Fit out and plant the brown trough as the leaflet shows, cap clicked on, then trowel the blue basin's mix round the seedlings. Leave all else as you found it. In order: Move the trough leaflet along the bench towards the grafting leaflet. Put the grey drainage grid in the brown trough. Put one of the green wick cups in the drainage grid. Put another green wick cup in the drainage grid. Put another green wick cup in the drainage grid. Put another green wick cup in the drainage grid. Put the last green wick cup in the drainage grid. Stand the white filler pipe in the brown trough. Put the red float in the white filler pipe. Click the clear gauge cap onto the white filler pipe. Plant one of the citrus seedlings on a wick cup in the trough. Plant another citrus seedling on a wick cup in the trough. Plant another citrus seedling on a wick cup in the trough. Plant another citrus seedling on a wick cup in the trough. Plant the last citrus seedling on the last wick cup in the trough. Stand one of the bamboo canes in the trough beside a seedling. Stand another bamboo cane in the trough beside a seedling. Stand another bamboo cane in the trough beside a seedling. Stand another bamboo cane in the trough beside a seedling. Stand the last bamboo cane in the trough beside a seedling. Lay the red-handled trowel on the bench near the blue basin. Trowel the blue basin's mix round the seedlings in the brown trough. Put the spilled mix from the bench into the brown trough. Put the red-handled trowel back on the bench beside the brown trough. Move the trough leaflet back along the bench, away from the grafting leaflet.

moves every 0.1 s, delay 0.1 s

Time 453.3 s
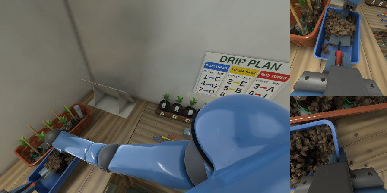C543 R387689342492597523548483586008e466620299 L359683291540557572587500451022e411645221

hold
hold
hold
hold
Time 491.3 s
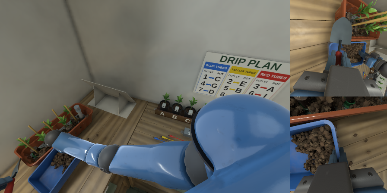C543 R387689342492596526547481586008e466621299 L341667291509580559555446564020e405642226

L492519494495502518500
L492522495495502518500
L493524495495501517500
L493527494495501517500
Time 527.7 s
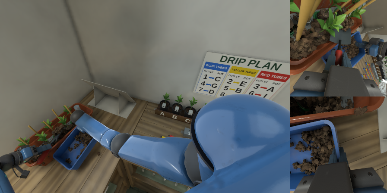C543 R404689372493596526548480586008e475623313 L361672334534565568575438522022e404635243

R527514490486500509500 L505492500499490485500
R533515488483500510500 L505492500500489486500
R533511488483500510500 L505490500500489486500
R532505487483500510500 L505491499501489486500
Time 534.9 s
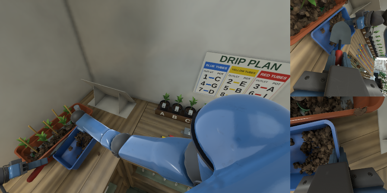C543 R404689373492596527548480586008e475623313 L372665312552561559578438495022e408641234

L501510489501511514500
L501511489502511514500
L501512489502512514500
L500514488501512514500
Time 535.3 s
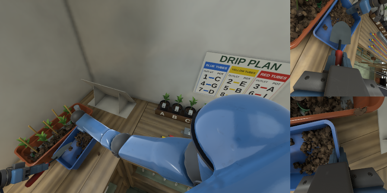C543 R404689373492596527548480586008e475623313 L373671308548571552588457479022e410642233

L500515488501511514500
L501516488502511515500
L502517491502511515500
L507516501503509513500
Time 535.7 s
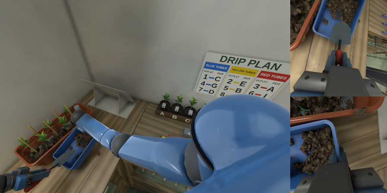C543 R404689373492596527548480586008e475623313 L373678303539580546590478462022e414645231

L512515513504507512500
L515513521504505511500
L517511526505504509500
L518509529509502503500
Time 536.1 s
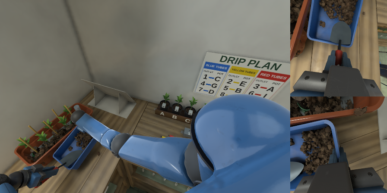C543 R404689373492596527548480586008e475623313 L378685309530583547588496452022e420647230

L518508530511500497500
L518505531511500495500
L518503531509500496500
L519502531508500496500
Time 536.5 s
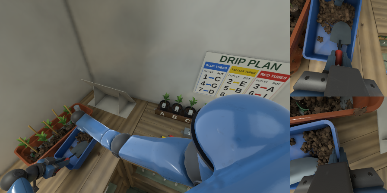C543 R404689373492596527547479586008e475623313 L386688323533574559587501451022e423648232

L517500528507500496500
L507496515505501497500
L495493501503501498500
L485491495505500498500
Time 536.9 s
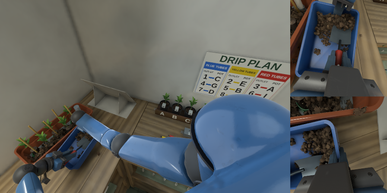C543 R404689373492596527547480586008e475623312 L390688332536566565587501451022e423647234

L480491492506500497500
L478492487505500497500
L478493482504500498500
L480495479503500499500
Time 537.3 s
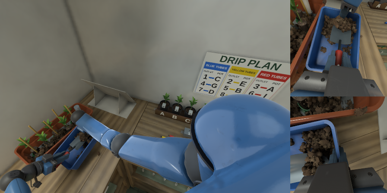C543 R404689373492596526548480586008e475623313 L381685328539560570587501450022e419646234

L482497479
L490498486
L497499495
hold
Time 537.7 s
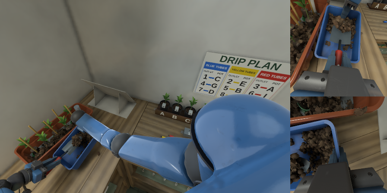C543 R404689373492596527548480586008e475623313 L375684321539558571587501451022e416645231

L501499500
hold
hold
hold
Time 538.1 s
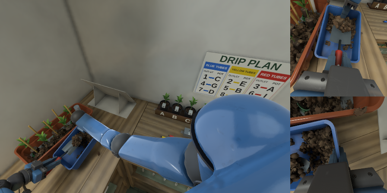C543 R404689373492596526548480586008e475623313 L375684321539559571587501451022e416645231

hold
hold
hold
hold
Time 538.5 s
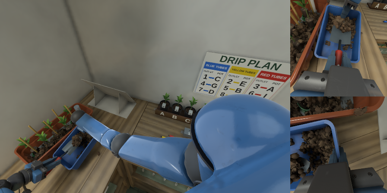C543 R404689373492596526548480586008e475623313 L375684321539559571587501451022e416645231

hold
hold
hold
hold
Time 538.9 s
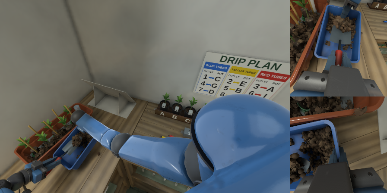C543 R404689373492596526548480586008e475623313 L375684321539559571587501451022e416645231

L497486497500497500500
L493474496500493500500
L491476500501488502500
L489485506501485502500
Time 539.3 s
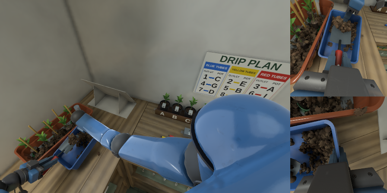C543 R404689373492596526548480586008e475623313 L373677320533559574591502458022e417646230

L485492510499484499500
L480495513497484495500
L476500514495487490500
L476504513494491486500
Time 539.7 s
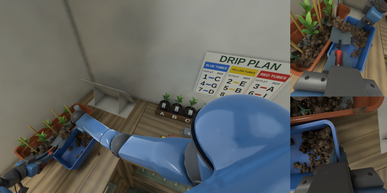C543 R404689373492596527548480586008e475623313 L365674325518561578598497480022e418647230

L482503511494493484500
L490500508494493484500
L497497506493492485500
L502495505493492486500
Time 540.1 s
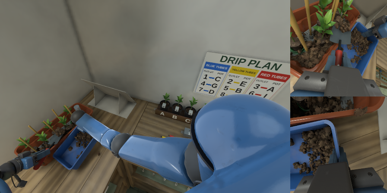C543 R404689373492596526548480586008e475623313 L359676330524563574596471494022e409640237

L504494504493492486500
L504494504493492486500
L505494504493492485500
L504494505493492485500
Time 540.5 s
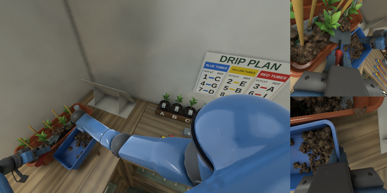C543 R404689373492596527548480586008e475623313 L360674332529566570587451510022e405637241

L505494504494492485500
L505492503496491485500
L505492501497490485500
L505492500498490485500
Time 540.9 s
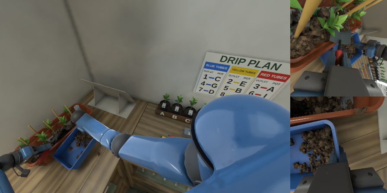C543 R404689373492596526548480586008e475623313 L362671334535564568570434526022e403634243

L505492500500489485500
L504491500501489486500
L504491499501489486500
L504491499502488486500
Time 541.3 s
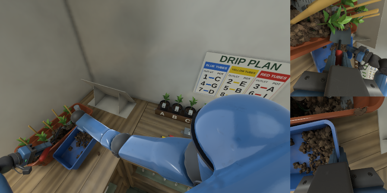C543 R404689373492596526548480586008e475623313 L363668335537556574548420536022e404636242

L504492499502488486500
L504493499502489485500
L503494499503490485500
L503495498503490485500
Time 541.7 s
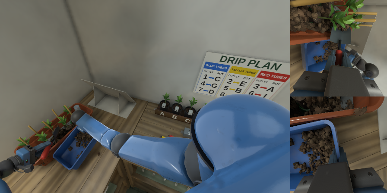C543 R404689373492596526548480586008e475623313 L365665334535546582522411541022e408639238

L503496498503491484500
L503497499504491484500
L503498499504491484500
L503498499504492484500
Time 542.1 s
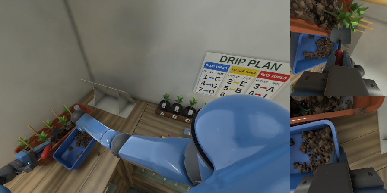C543 R404689373492596526548480586008e475623313 L366664334533534588493408538022e411642235

L503498498504492484500
L502499498504493485500
L501499499503496491500
hold
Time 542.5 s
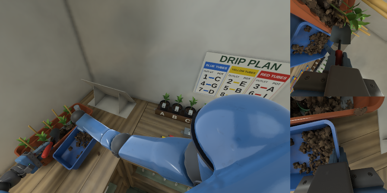C543 R404689373492596526548480586008e475623313 L367664334529522593468410531022e414645232

hold
hold
hold
hold
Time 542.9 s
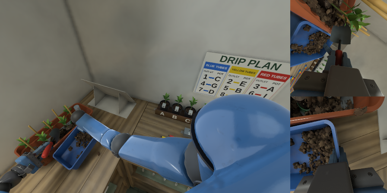C543 R404689373492596526548480586008e475623313 L367664334529521593468410530022e415645232

hold
hold
hold
hold
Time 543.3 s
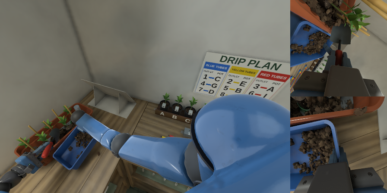C543 R404689373492596526548480586008e475623313 L367664334529521593468410530022e414645232

hold
hold
L501499499500499500500
hold
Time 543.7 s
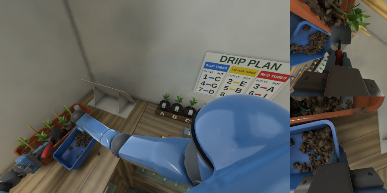C543 R404689373492596526548480586008e475623313 L367664334529521594468410530022e414645232

hold
hold
hold
hold
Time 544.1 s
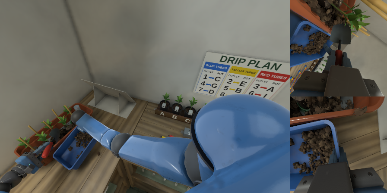C543 R404689373492596526548480586008e475623313 L367664334528521594467410530022e415645231

hold
hold
hold
hold
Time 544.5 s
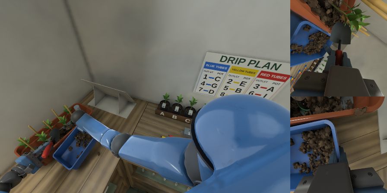C543 R404689373492596526548480586008e475623313 L367664334528521594467410530022e415645231

hold
hold
hold
hold
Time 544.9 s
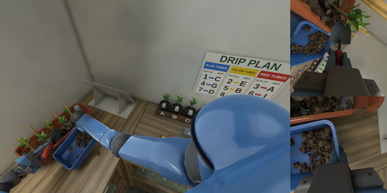C543 R404689373492596526548480586008e475623313 L367664334528521594467410530022e415645231

hold
hold
hold
hold
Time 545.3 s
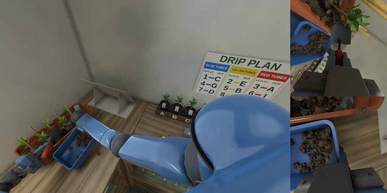C543 R404689373492596526548480586008e475623313 L367664334528521594467410530022e415645231

hold
hold
hold
hold
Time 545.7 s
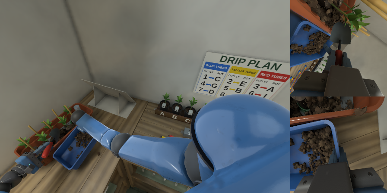C543 R404689373492596526548480586008e475623313 L367664334528521594467410530022e415645231

hold
hold
hold
hold
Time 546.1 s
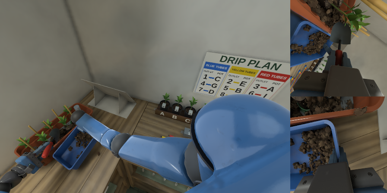C543 R404689373492596526548480586008e475623313 L367664334528521594467410530022e415645231

hold
hold
hold
hold
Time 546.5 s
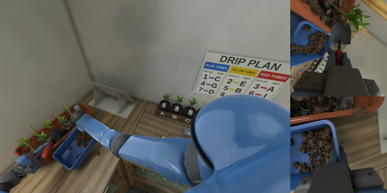C543 R404689373492596526548480586008e475623313 L367664334528521594467410530022e415645231

hold
hold
hold
hold
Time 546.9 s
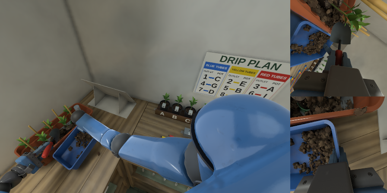C543 R404689373492596526548480586008e475623313 L367664334528521594467410530022e415645231

hold
hold
hold
hold
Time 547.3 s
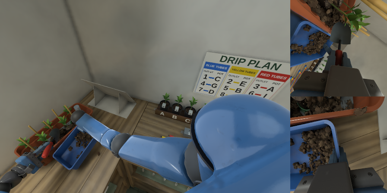C543 R404689373492596526548480586008e475623313 L367664334528521594467410530022e415645231

hold
hold
hold
hold
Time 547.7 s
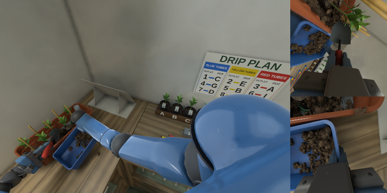C543 R404689373492596526548480586008e475623313 L367664334528521594467410530022e415645231

hold
hold
hold
hold
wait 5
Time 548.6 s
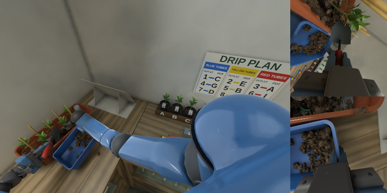C543 R404689373492596526548480586008e475623313 L367664334528521594467410530022e415645231

hold
hold
hold
hold
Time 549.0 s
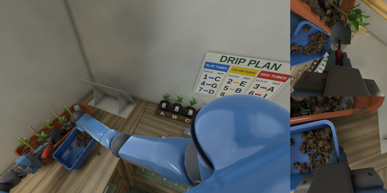C543 R404689373492596526548480586008e475623313 L367664334528521594467410530022e415645231

hold
R507498511 L503497495501505506500
R514498523 L506496491501510512500
R516497528499500500500 L506497492501511514500
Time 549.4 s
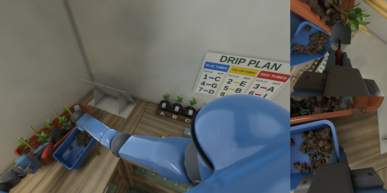C543 R405689375492596527548480586008e475623314 L368663333530522593472409530022e415645231

R516497527 L506499495501511514500
R515497527500500500500 L505501496501511514500
R515498526 L505502496501511514500
R515497526 L504502497501511514500
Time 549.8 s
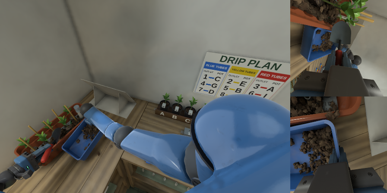C543 R412689387493596527547480586008e477619320 L370663330540528587498405532022e412643233

R516497526 L504502498501511514500
R515497526 L504502499501511514500
R515498524 L504502499501511514500
R509498514 L504502499502511514500
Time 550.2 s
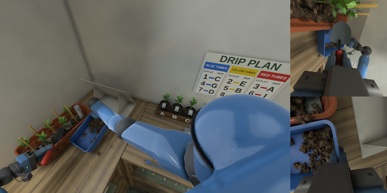C543 R419688399493596527547479586008e478613328 L371665329547536580524407528022e409641235

R503497504 L504502500502511514500
L504502499501511514500
L503502499501510514500
L503502500502510514500
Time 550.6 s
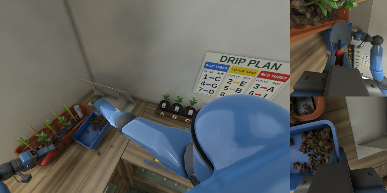C543 R421688403493596527547480586008e479611331 L373666329552545573548414520022e407639238

R500498499499500500500 L504503500502511514500
L504503500501511515500
L503502500501510514500
L503503500502510514500
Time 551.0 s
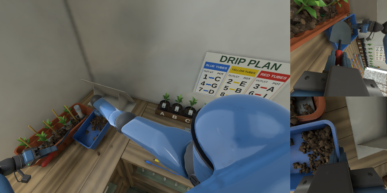C543 R421688403494596527547479586008e478610331 L374668329552555565568427508022e406637241

L503503500502511514500
L503504500501511514500
L503505500501510515500
L504506500501510514500
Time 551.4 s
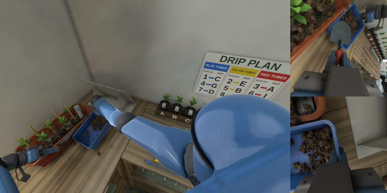C543 R421688403494596527547479586008e478610331 L375670330549565558582444494022e407637243

L504507501501511514500
L503508502501511514500
L503510502500510514500
L505512505500511514500
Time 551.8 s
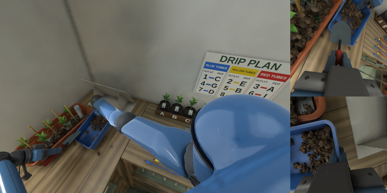C543 R421688403494596527547479586008e478610331 L377674331543574552590463479022e409637245

L507513510501511514500
L511515520501509513500
L514516529502508511500
L514513532504508510500
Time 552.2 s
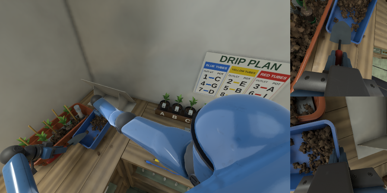C543 R421688403494596527547479586008e478610331 L380680336534582546592483464022e412637248

L513510531505508510500
L512508530508505506500
L514507530510503501500
L516505530510501498500
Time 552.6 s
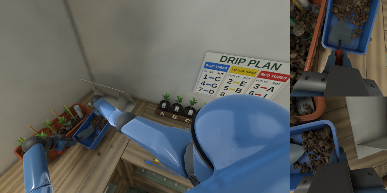C543 R421688403494596527547479586008e478610331 L386686350528582549588498453022e414633255

L517504530510500496500
L517503530509500495500
L516501527507500496500
L511496511506500497500
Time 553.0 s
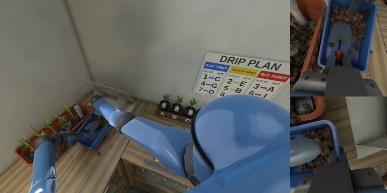C543 R422688403494596527547478585008e478610331 L393688364534572561587500451022e414629262

L505490492507499497500
L501488478508500496500
L498489470508501495500
L493493468506500497500
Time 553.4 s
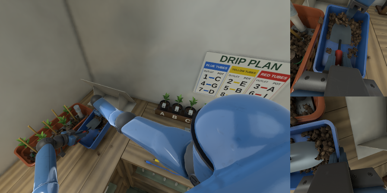C543 R421688403493596527547480586008e478610331 L396685363537564568587501452022e416634256

L491497472
L494498484501500499500
L498499495
R501499500
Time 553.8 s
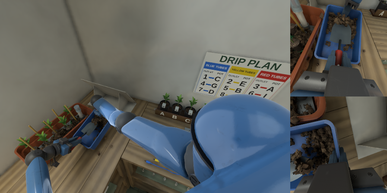C543 R421688403493596527547479586008e478610331 L393684352539558571588501452022e418640247

hold
hold
hold
hold
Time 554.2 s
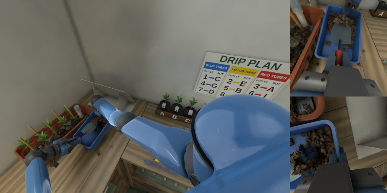C543 R421688403494596527547479586008e478610331 L393684352539558571588500452022e418640246

hold
Re501511497 L500498499e500506500
R500497499e502520495 Le500512499
Re502523495 Le500516499
